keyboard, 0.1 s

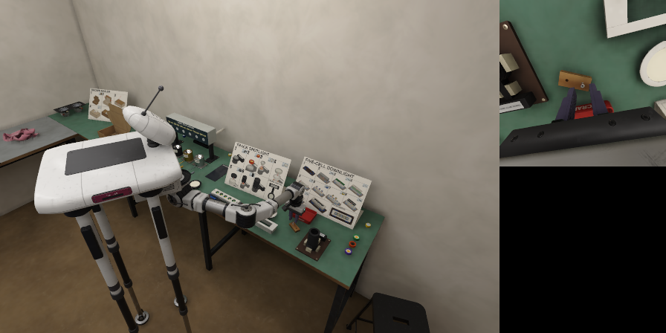R 251 1191 1182, 0 100 -1, -79 0 61, 25. Base. Camera 1247, 0 57 82, 100 0 0

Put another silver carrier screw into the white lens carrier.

> f6
